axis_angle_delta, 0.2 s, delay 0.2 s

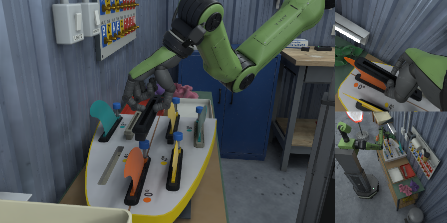R 564 -415 259, 4 8 -100, 40 -91 -6, 6, tips 17 32 107, 18 61 108, 7 45 63, -10 43 55. Base. Camera 1034 -91 485, -80 -48 -36, -52 86 1

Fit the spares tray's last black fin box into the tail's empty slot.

position: 1.5 -7.7 -4.2; rotation: -0.46 0.73 -0.51 4.1; gripper: 0.0; thumb: 0.0 0.9 -0.4; index: 0.2 -0.9 -0.5; middle: 0.0 -0.1 0.1; ring: 0.0 0.0 0.0
base: 0.0 0.0 0.0
